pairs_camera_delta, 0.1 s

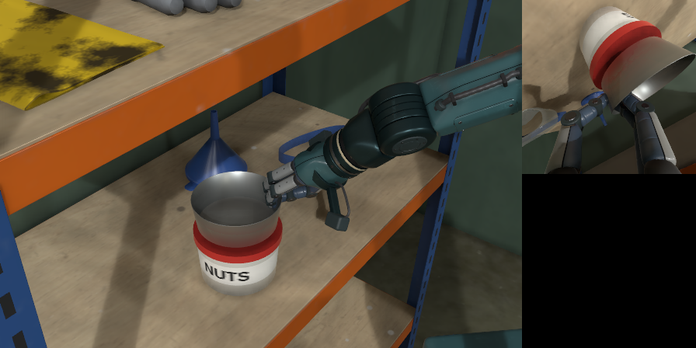R 23 31 833, -60 41 69, -78 -13 -61, 0, tips 0 -6 121, 10 5 123, -10 6 123. Camera 620, 1 -83 -56

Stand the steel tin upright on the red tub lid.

position x=+0 y=+6 z=+4 rotation rx=-0.4 ry=+0.0 rz=+0.0 thumb thumb_x=+0 thumb_y=+20 thumb_z=-12 index index_x=+0 index_y=-18 index_z=-9 middle middle_x=+0 middle_y=-19 middle_z=-10
